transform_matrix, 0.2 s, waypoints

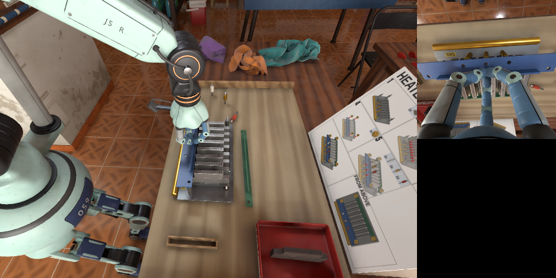R 405 121 111, -3 1 -100, 56 83 -1, 0, tips 0 -7 146, 6 2 145, -9 6 146. Base. Camera 488 -250 566, -6 63 -77, 100 5 -3
matrix: -0.826 0.562 -0.034 0.405 0.562 0.827 0.014 0.121 0.036 -0.008 -0.999 0.111; gripper: 0.000; thumb: 0.000 -0.007 0.146; index: 0.006 0.002 0.145; middle: -0.009 0.006 0.146
base: 0.000 0.000 0.000

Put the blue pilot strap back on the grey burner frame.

matrix: -0.816 0.576 -0.045 0.405 0.577 0.817 -0.001 0.121 0.036 -0.027 -0.999 0.110; gripper: 0.006; thumb: 0.000 0.008 0.137; index: -0.011 -0.007 0.133; middle: 0.011 -0.007 0.132
